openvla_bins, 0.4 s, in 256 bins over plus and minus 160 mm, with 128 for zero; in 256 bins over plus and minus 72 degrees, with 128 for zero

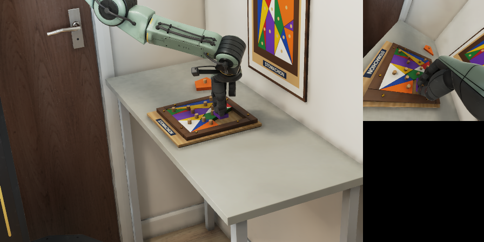R 119 -37 1835, 5 89 46, -3 -46 89, 1, tips 19 44 148, 31 62 150, 9 67 149, -14 52 68. Base. Camera 834, -6 -90 -43

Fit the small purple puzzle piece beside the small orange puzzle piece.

129 142 135 127 128 128 0 128 128 128 128 128 128 128 128 128 128 128 128 128 128 128
